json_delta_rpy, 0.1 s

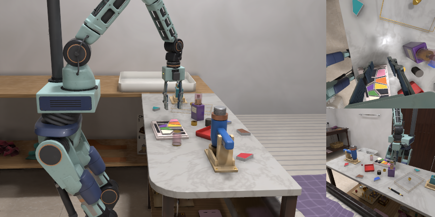R 438 170 83, 1 0 -100, 98 20 1, 52. Base. Camera 247 -1459 537, 8 96 -28, 100 -8 2

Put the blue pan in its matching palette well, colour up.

{"arm": {"position": {"x": 17.8, "y": -20.6, "z": 2.7}, "rotation": {"roll": 0.0, "pitch": 0.2, "yaw": 5.3}}}
